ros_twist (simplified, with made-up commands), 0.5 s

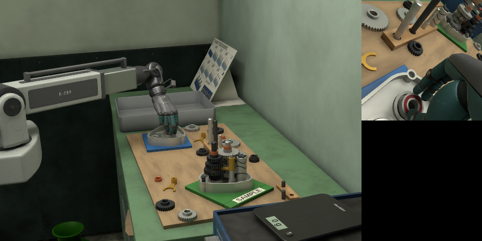R 611 230 71, -1 3 -100, 31 -95 -3, 22, tips 15 29 122, 24 66 123, 6 66 123, -9 32 78, -18 32 71. Base. Camera 305 -1556 695, 18 93 -31, 98 -20 -4

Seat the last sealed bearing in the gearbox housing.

twist: {linear: {x: 0.005, y: 0.002, z: -0.008}, angular: {x: 0.00, y: 0.00, z: 0.00}}
gripper: {position: 0.014}
thumb: {thumb_x: 0.000, thumb_y: 0.013, thumb_z: -0.003}
index: {index_x: -0.001, index_y: -0.004, index_z: -0.001}
middle: {middle_x: 0.000, middle_y: -0.008, middle_z: -0.002}
ring: {ring_x: 0.000, ring_y: 0.000, ring_z: -0.002}
little: {little_x: -0.001, little_y: 0.000, little_z: -0.004}
cmd_vel: {linear: {x: 0.000, y: 0.000}, angular: {z: 0.000}}
